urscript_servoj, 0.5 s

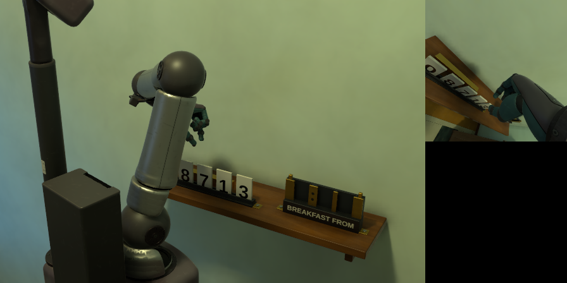R joints 15 17 73 108 112 -69 -112, 436 218 194, 13 -38 -91, 99 15 7, 9, tips 15 30 124, 15 64 125, 6 43 74, -10 40 66, -21 39 59. Torso joints 743. Camera -673 -927 935, 65 63 -43, 70 -71 0
servoj([0.2613, 0.2905, 1.2738, 1.8881, 1.9574, -1.1985, -1.9569])
rq_move(232)
set_thumb([0.015, 0.030, 0.124])
set_index([0.015, 0.064, 0.125])
set_middle([0.006, 0.043, 0.074])
set_ring([-0.010, 0.040, 0.066])
set_little([-0.021, 0.039, 0.059])
set_torso([0.743])

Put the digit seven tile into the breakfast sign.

servoj([-0.1874, 0.6075, 0.9950, 1.8161, 1.6555, -1.5638, -1.9863])
rq_move(231)
set_index([0.016, 0.064, 0.126])
set_middle([0.006, 0.043, 0.075])
set_ring([-0.010, 0.040, 0.067])
